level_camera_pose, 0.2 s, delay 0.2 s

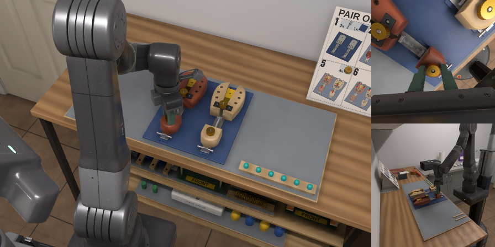R -49 913 763, 0 100 0, 37 0 -93, 30. Base. Camera 993, 0 78 63, 100 0 0
R488728441500600500537500407030 B500500500

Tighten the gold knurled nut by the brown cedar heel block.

R488728441500600500596500471030
